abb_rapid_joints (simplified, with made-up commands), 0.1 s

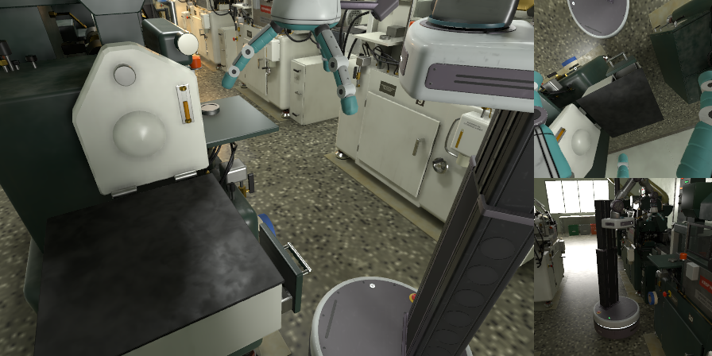R joints -56 31 109 38 -25, 258 302 1150, 2 3 -100, 15 99 3, 119, tips 0 -92 107, 78 45 110, -78 45 110. Torso joints 841. Camera 148 678 1287, 32 -76 -57, -93 -38 -2
MoveAbsJ [-56.4,30.8,109.1,38.0,-24.8], v10, fine, tool0;
g_MoveTo 119.3;
Set_thumb [0.0,-92.4,107.4];
Set_index [77.8,44.9,109.9];
Set_middle [-77.8,44.9,109.9];
Set_torso [841.2];

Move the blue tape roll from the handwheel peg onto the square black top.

MoveAbsJ [-50.7,30.3,120.4,23.1,-8.9], v600, fine, tool0;
Set_thumb [0.0,-88.0,110.3];
Set_index [72.8,42.2,113.5];
Set_middle [-72.8,42.2,113.5];
